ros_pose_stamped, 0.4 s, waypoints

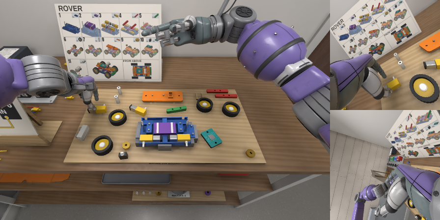R 542 13 1104, -72 67 20, 58 73 -35, 52, tips 15 1 124, 15 92 125, 7 44 75, -10 41 66. L 542 247 862, 1 0 -100, -100 -9 -1, 17, tips 15 -24 124, 15 -70 125, 6 -43 74, -10 -40 66. Base. Head 0 50. Camera 179 0 1255, 64 0 -77, 0 -100 0
right_pose: {position: {x: 0.5423, y: 0.0131, z: 1.1036}, orientation: {x: -0.336, y: -0.537, z: -0.148, w: 0.760}}
right_gripper: {position: 0.0517}
right_thumb: {thumb_x: 0.0149, thumb_y: 0.0012, thumb_z: 0.1242}
right_index: {index_x: 0.0146, index_y: 0.0924, index_z: 0.1251}
right_middle: {middle_x: 0.0066, middle_y: 0.0435, middle_z: 0.0746}
right_ring: {ring_x: -0.0099, ring_y: 0.0405, ring_z: 0.0659}
left_pose: {position: {x: 0.5416, y: 0.2467, z: 0.8621}, orientation: {x: -0.739, y: 0.674, z: -0.001, w: 0.003}}
left_gripper: {position: 0.0173}
left_thumb: {thumb_x: 0.0153, thumb_y: -0.0242, thumb_z: 0.1239}
left_index: {index_x: 0.0150, index_y: -0.0700, index_z: 0.1253}
left_middle: {middle_x: 0.0061, middle_y: -0.0429, middle_z: 0.0739}
left_ring: {ring_x: -0.0102, ring_y: -0.0403, ring_z: 0.0661}
base: {forward: 0.0000, left: 0.0000, turn_left: 0.000}
head: {pan: 0.001, tilt: 0.874}

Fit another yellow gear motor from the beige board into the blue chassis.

right_pose: {position: {x: 0.5423, y: 0.0131, z: 1.1034}, orientation: {x: -0.336, y: -0.537, z: -0.148, w: 0.759}}
right_gripper: {position: 0.0506}
right_thumb: {thumb_x: 0.0149, thumb_y: 0.0013, thumb_z: 0.1242}
right_index: {index_x: 0.0147, index_y: 0.0918, index_z: 0.1250}
right_middle: {middle_x: 0.0066, middle_y: 0.0439, middle_z: 0.0741}
right_ring: {ring_x: -0.0099, ring_y: 0.0406, ring_z: 0.0654}
left_pose: {position: {x: 0.5423, y: 0.2459, z: 0.8349}, orientation: {x: -0.736, y: 0.677, z: -0.001, w: 0.003}}
left_gripper: {position: 0.0114}
left_thumb: {thumb_x: 0.0153, thumb_y: -0.0281, thumb_z: 0.1239}
left_index: {index_x: 0.0150, index_y: -0.0650, index_z: 0.1253}
left_middle: {middle_x: 0.0060, middle_y: -0.0431, middle_z: 0.0743}
left_ring: {ring_x: -0.0102, ring_y: -0.0402, ring_z: 0.0662}
